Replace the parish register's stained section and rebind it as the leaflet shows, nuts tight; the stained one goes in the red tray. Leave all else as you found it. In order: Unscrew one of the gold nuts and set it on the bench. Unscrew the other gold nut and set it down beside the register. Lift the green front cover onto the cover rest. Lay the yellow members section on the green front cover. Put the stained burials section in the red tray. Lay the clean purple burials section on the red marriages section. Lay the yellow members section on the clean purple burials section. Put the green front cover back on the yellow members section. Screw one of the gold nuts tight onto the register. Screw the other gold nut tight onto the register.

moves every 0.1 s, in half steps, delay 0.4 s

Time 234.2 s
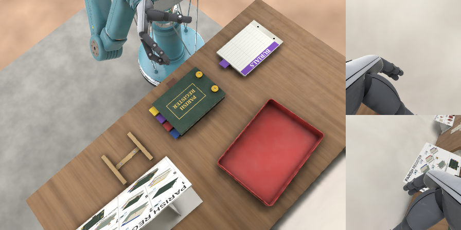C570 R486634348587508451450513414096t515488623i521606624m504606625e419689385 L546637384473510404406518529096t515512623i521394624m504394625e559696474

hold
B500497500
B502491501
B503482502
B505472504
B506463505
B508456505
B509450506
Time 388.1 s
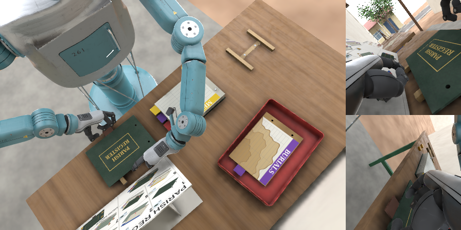C570 R416714314522594474578500563030t516516607i516578608m506544574e326641289 L458717287472595485574531560000t533422594i529390621m505460564e492670376

R504524500 L501524508499490498500
R504524498 L499524507499494498500
R502520499 L499520503
R502512499 L498512501
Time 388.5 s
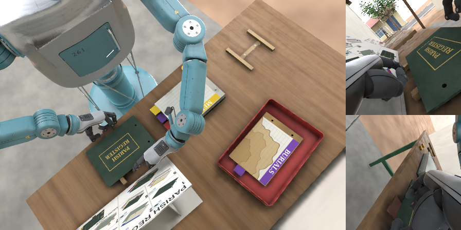C570 R417716314522594474578500563030t516516607i516578608m506544574e326642289 L458719287473595484571531563000t533422594i529390621m505460564e493671377

R500504500
hold
Lt500501500
Rt500502500i500497500
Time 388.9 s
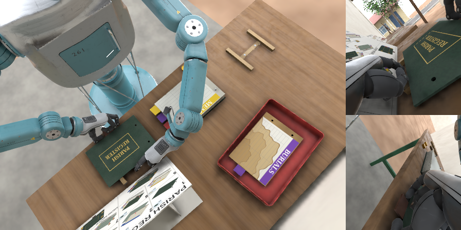C570 R417721314522594474578500563030t516516607i516578608m506544574e328645288 L458723288475595483569530566000t533422594i529390621m505460564e495673380

Rt501508500i501492500
Rt500506500i500498500
Rt501506498i501495498m500500499
Rt500501500i500496500m500500501
hold
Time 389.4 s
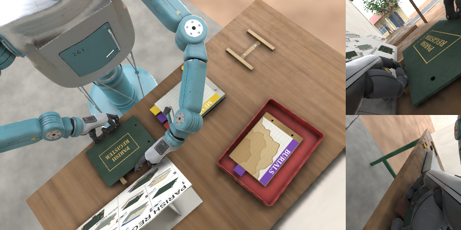C570 R417721314522594474578500563028t516517607i516576608m506544574e328646288 L458723288475595483569530566000t533422594i529390621m505460564e495673380

Rt499500500i500498500m500499500
Rt500506498i501493497m500500497
R501500497t501512496i502489495
Rm500500497
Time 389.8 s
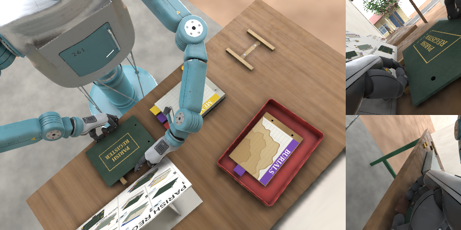C570 R417721314522594474578500563020t517523606i517571607m506544574e328646288 L458723288475595483569530566000t533422594i529390621m505460564e495673380

Rt502515495i502487495m500500497
Rm500500497 L499500503
Rt502514496m500500497
Rm500500497
Lt500499500
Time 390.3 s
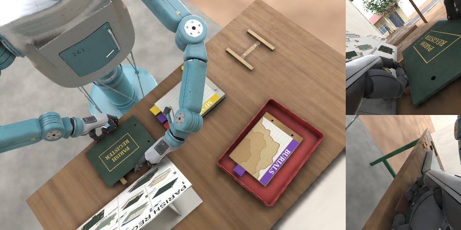C570 R417721313522594474578500563018t516524606i517569607m506544571e328645288 L458723288475595483569530566000t533422594i529390621m505460564e495673380

Rm500500497 L498502501
R502500499 L497502503
R503500497m500500497 L496500506
R506500493 L492500508t501501501
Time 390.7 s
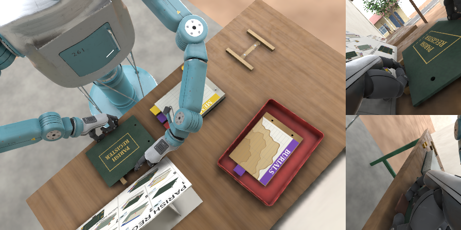C570 R418721313522594474578500563017t517524606i517569607m506544567e328645288 L458723289475595483569530566000t532422594i529390621m505460564e495673380

R506500493 L491502510
R505496491m500501499 L493500509
R505484491 L492486508t501502502
R504470494 L493472505
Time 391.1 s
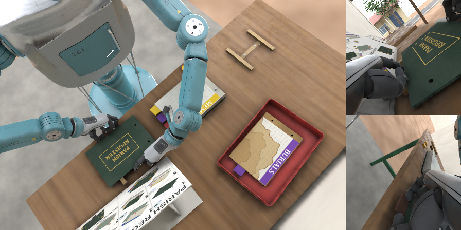C570 R418721313522594474578500563017t517524606i517569607m506544564e328645288 L457723289475595482569530566000t532421593i529390621m505460564e496673381

R505460496 L493462505i504500500e510474502
R503458497e489488505 L495460504t500501501e510472502
R502460495e487494505 L495460504
R502466495 L494464502i505500499
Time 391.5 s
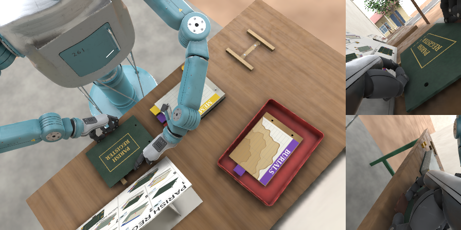C570 R418719313522594474578500563018t518524606i517569607m506545563e329644288 L456721290475595482568530567000t533422594i524390621m505460564e498672382

R502478495 L494478502i506500499
L495490504t499501500i507500499
Li507501500
Li508500500
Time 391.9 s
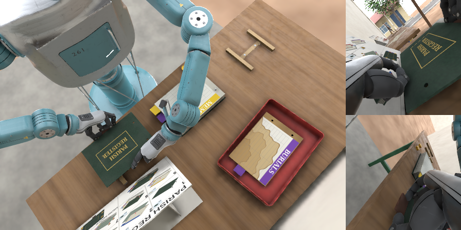C570 R418711313522594474578500563018t518524606i517569607m506545562e326641289 L456713290475595482568530567000t533422595i524390622m505460564e500667382

R506498498 L496500506i508501500
R523498508 L511500517i509501500
R542500523 L533500532i509502500
R566500539 L556500550498504501500t500500501i510501500
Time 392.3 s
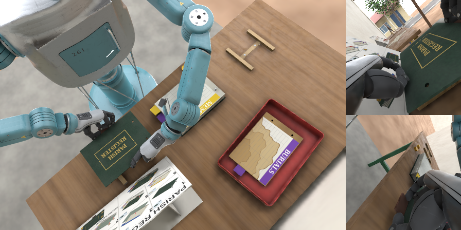C570 R418709313522594474577500563018t518524606i517569607m506545562e326640289 L456711290475595482568530567000t533422594i525390621m505460564e500665382

R582500550 L572500563i510501500e544502564
R591500557499500498500 L582500572500504500500e545500570
R594500558 L585500573e538502571
R595500560499500498500t499513495 L583500574i509501500e531504569
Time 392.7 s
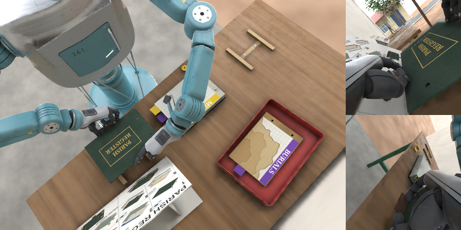C570 R424709317521594474577500563018t518524606i517569607m506545562e331640288 L462711294475595482567530568000t533423594i527391621m505460564e503666385

R595500560 L583500574500506500500e526502567
R595500560 L585500573e521500561
R596500557501500497500 L585502573500504500500e518500558
R593498556 L582502572t500500499e514500553
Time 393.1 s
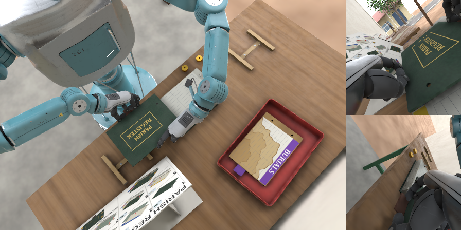C570 R442709330522594474577500564018t518524606i517569607m506545562e355642286 L480711307476595481566530569000t533422595i529391621m505460564e512666400

R587500552498500496500 L576502568e510500544
R571500540 L559500553e506498530
R549500525 L540502538499506498500i508500500
R527498508 L518500523
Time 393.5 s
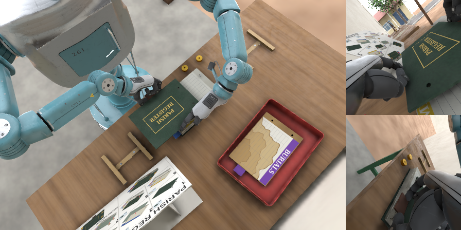C570 R461710344522594474576500565017t518525606i517569607m506545562e379644292 L499711322476595481565530569000t533422595i529391622m505460564e517666413

Li508500499
Li508499499
hold
R508500492 L496502506t500500501i508500499
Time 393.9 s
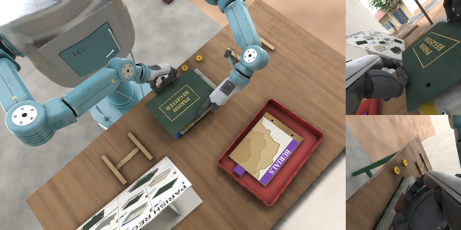C570 R473710353523594473576500565017t518525606i517569607m506545562e393646300 L512711331476595481565530569000t533422594i529390622m505460564e518665420

R518502497 L505504513i508499499
R528506504500500500500 L517508519i508499498
R530510505 L520512522
R526512504500500500500 L517514519500504500500
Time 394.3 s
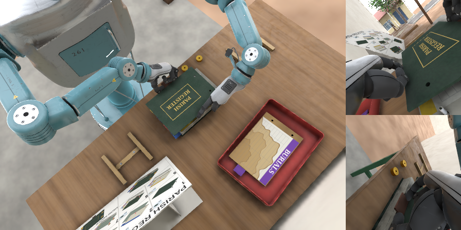C570 R473710353523594473576500565017t518525606i517569607m506545562e394646301 L512711331477595481565530569000t533422594i529389622m505460564e518665421

R516510497 L506508515i507502499
L499504509i507502500
R505500491
hold
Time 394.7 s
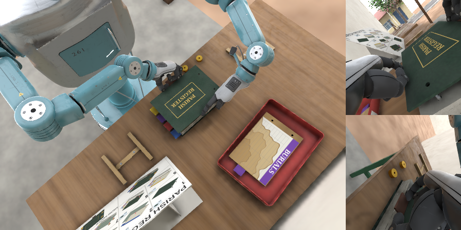C570 R478711356523594474576500566017t518525606i517569607m506545562e397647303 L516713334477595481565530570000t533422594i529389621m505460564e518666422

Li507502500
hold
R504500490502502499500 L493502505
R504502490 L493502505500506500500i507502500
Rt498513496i503486495 L493504505
R505504491 L493504505
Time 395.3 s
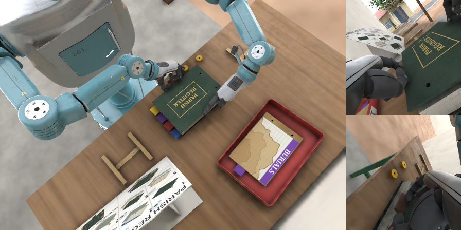C570 R479712356523594474575500566017t518525606i517569607m506545562e399648305 L518714335477595481565530570000t533422594i529391621m505460564e518666422

R505506491 L493506505
R503506492 L493506505i507501500
R502504490 L493506505
Li507500500
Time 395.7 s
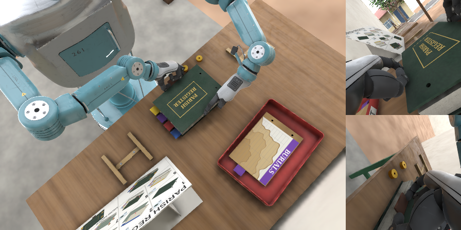C570 R479712356524594475575499566017t518525606i518569607m506545562e399649304 L518714335477595481565530570000t533422595i529392621m505460564e518666422

Li507499500
R505502491
Li507497499
hold
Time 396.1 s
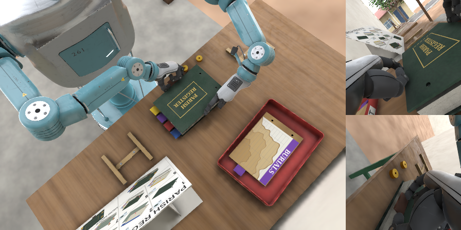C570 R479713356524594475576498565017t518524606i519569607m506545562e399649304 L517715335477595481565530570000t533421594i529392622m505460564e518667422

R503500488 L494502500
L493502499i507497498
L494502500t500502502
R507500491 L497502503t500501501i507497498
R508500492 L498502505
R507500495 L496500506
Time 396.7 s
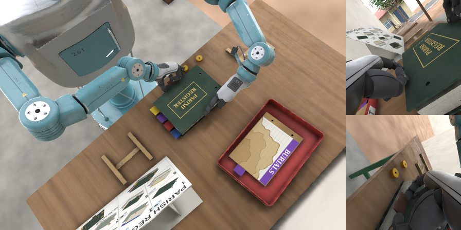C570 R479713356524594475576498565017t518524606i519569607m506545562e398650304 L517715334477595481565530570000t533421594i529390622m505460564e518667422

R505500496 L492500508
R502498495 L490500508
R501498493 Li507499499
R501500491 L491500504
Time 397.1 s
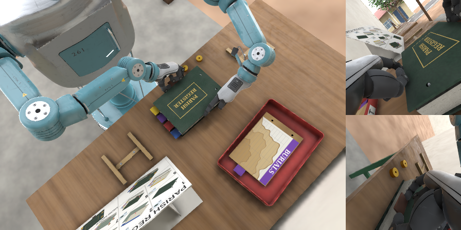C570 R479714356523594475576499565017t518524606i519569607m506545562e399650304 L518715334477595481565530570000t533422594i529389621m505460564e518667421

R502500488 L490500502
L492500501
R503500488 L494500500
R506500489 L496502500i507500499
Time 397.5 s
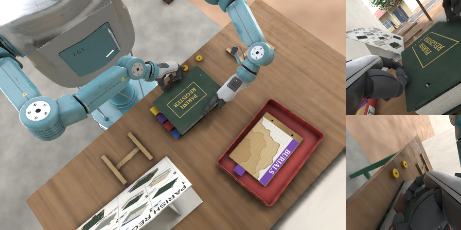C570 R479713356523594475576499565017t518524606i519569607m506545562e399650304 L517715335477595481565530570000t533422594i529389621m505460564e518667422

R507502491 L496502502
R506502493e503494503 L496502506i507500499
L494502507
R504500494
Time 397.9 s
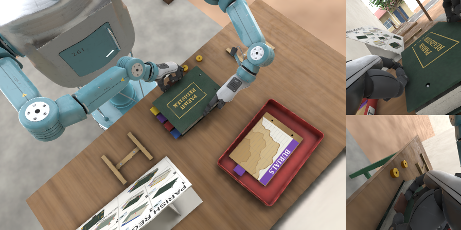C570 R478713356523594475576499565017t518525606i519569607m506545562e398650304 L517715334477595481565530570000t533422595i529389621m505460564e518667422

Li507500499
hold
hold
L494502507i507501500
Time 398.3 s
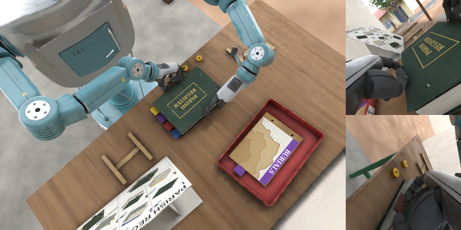C570 R479714356523594474576499565017t518524606i519569607m506545562e399649304 L517715334477595481565530570000t533422595i529390621m505460564e518667422

R504502494500498500500 L494504507
R504504494 Lt501500500
R505504491500500500500 L495506504
R505504491 L495506504
R505504491 L493506505
R505506491 L493506505
Lt499500500
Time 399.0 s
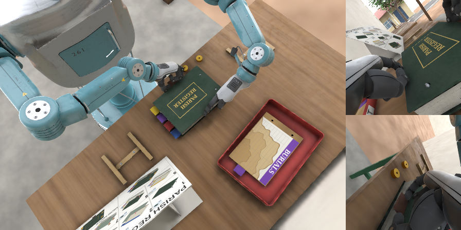C570 R479714356524594475575499566018t518524606i519569607m506545562e399649305 L517716335477595481565530570000t533422595i529391621m505460564e518668422

R505502491 L495504504
hold
Li508500500
Lt500501501
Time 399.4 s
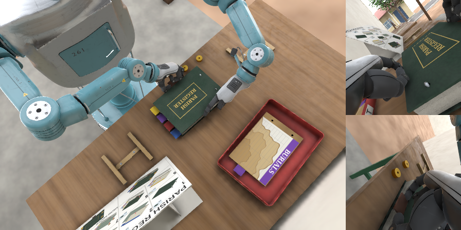C570 R479715356524594475575499566018t518524606i519569607m506545562e399650305 L517717335477595481565530570000t533422594i528391621m505460564e518668422

Li508500500
R503498492 L493502505501506502500
R503496492 L494500507
R505494491 Li508499499
R505494491499500503500 L493498505
R503498492 L493500505i508499499
L495504504
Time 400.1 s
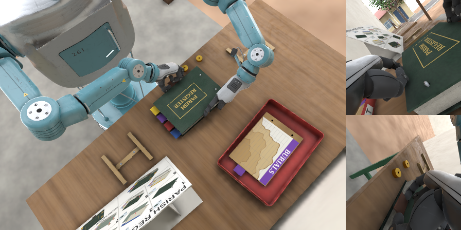C570 R479715356524594475575499566018t518524606i519569607m506545562e399650305 L517717335476595481565530570000t533422594i529390622m505460564e518668422

R504504490 L495506504i508499499
R504506490 L493506505i508500499
R505506491 L493506505
R505504491 L493508505
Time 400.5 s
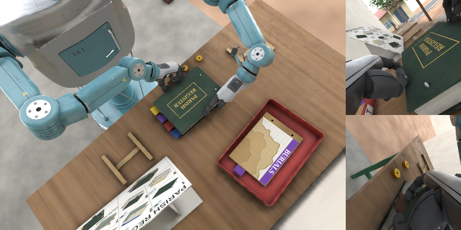C570 R479714356523594475575500566018t518524606i519569607m506545562e399649305 L517716335476595481564530570000t533422595i529390622m505460564e518668422

hold
Li507500499
L493506503t500501501
hold
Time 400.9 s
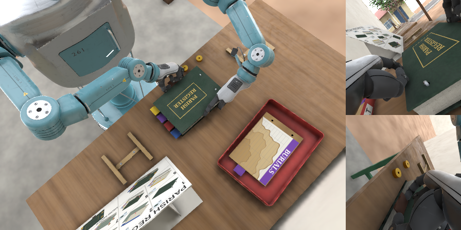C570 R479715356523594475575499566018t518524606i519569607m506545562e399650305 L518717335476595481564530570000t533422594i529390621m505460564e518668422

Lt500501502i507501499
L493504503498506501500
R504498490498502501500 L493502503i507501500
R504496490 L495500504496506502500t500502502
R505496491496500502500 L495498504
R505498491 L495500504
L495502504
R505502491 L495504504
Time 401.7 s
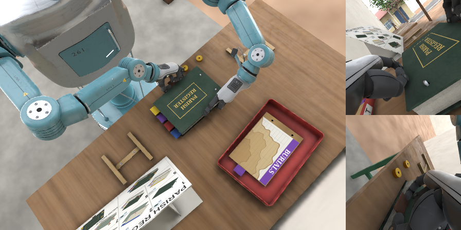C570 R479715356522594475575500566018t518524606i519569607m506545562e399650305 L517717335476595481564530570000t533421594i529390621m505460564e518669421

L494504507
R504504494
R501504493 L492506506
L491506504t500502502
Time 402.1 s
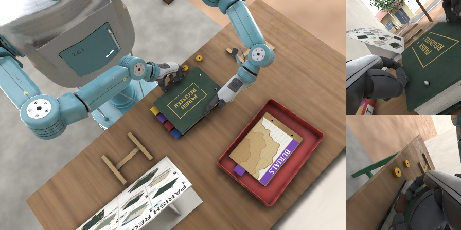C570 R479715356522594474575501566017t518524606i519569607m506545562e400649305 L518717335475595480564531570000t533422594i529390621m505460564e518669422

R502504490 L493506503
R503504488 L493504503
L494504502
R504502490 L494506502
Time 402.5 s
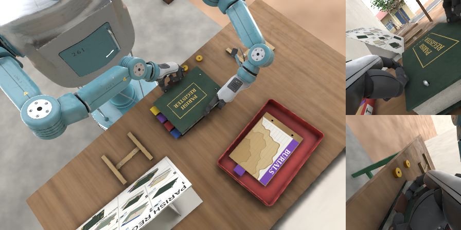C570 R478715356522594474575501566017t518524606i519569607m506545562e400649305 L517717335475595480564531570000t533422594i529390621m505460564e518669422

R505504491 L495506504
Li508499500
hold
hold
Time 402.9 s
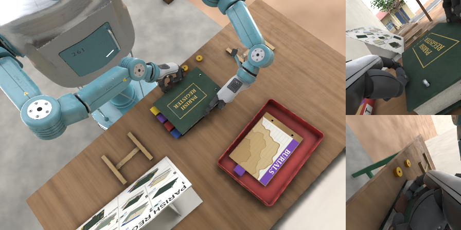C570 R478715356522594474575501566018t518524606i519569607m506545562e399649305 L517717335475595480564531570000t533422594i529391621m505460564e518669422

R502502495 L499506498t499502503i507501499e499494492
R501502497 L504506494i507502500
R499502498 L507506491i507501499
R496502502t500513496i501486495 L509506490i505498498
Li505497498
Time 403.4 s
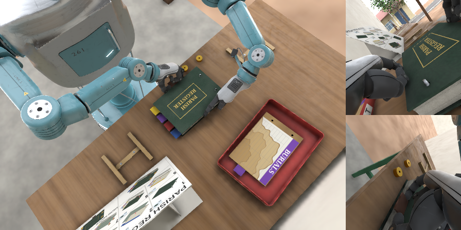C570 R478716356522594474575501566017t518524606i519569607m506545562e399650305 L517718335475595480564532570000t533422594i529390622m505460564e517669421

L503502497i500498499
Li499501500
Lt500500499i498502501
Lt501499498i494501501
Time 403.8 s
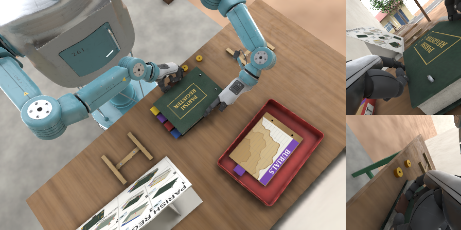C570 R478716356522594473575501566017t517525606i518569607m506545562e399650305 L519718333474595481565532569000t532422595i535391621m505460564e517669418

hold
Rt501507498i501493498
Rt501500500i500499500 Lt500499499i498500500
Rt500499500i500501500
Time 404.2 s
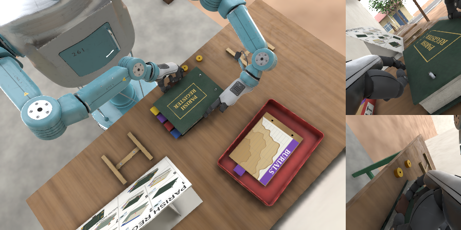C570 R478716356522594473575501566018t517524606i518569607m506545562e399650305 L519718332475595481566532568000t532423596i535390621m505460564e517669417

Rt499498500i500501500
R500502500t499498500i500501500
Rt500497500i500502500
Rt498493501i499507500m500499504
Rt499494500i499507500m500499506
Ri499504500m500500507
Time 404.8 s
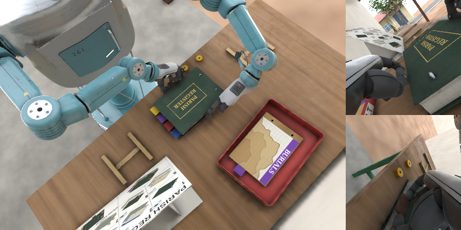C570 R478716356522594473575501566021t517523607i517571607m506545562e399650305 L519718332475595480566532568000t533422594i529390621m505460564e517669417

Rm500500506
Rm500500506 L502500499
L502498499
hold
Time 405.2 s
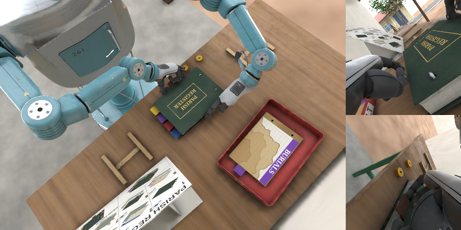C570 R478716356522594473575501566029t515516607i517578607m506544567e399650305 L519718332475595480566532568000t533422594i529390621m505460564e517669417

R498500501
L501500497
hold
R501492502 L501490497
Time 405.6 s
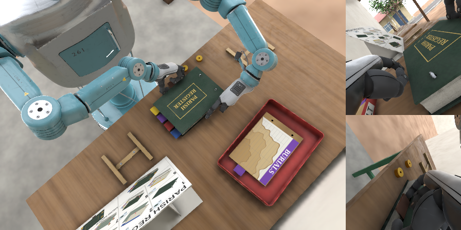C570 R478716356522594473575501566030t516516607i516578607m506544574e399650305 L519718332475595480566532568000t533422594i529390621m505460564e517669416

R499476503 L502476499
R499462503 L502460499
R496452502 L502452499
R498452501e496462500 L501452497
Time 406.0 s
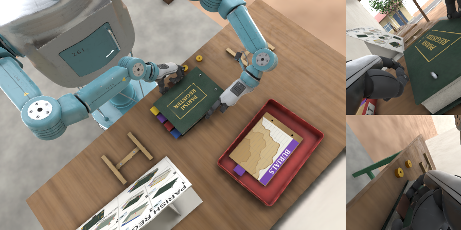C570 R478716356522594473575501566030t516516607i516578607m506544574e399650305 L519718332475595481566532568000t533422594i529390621m505460564e517669416

R498462501 L502462499
R499474503 L502476499
L500490500
hold
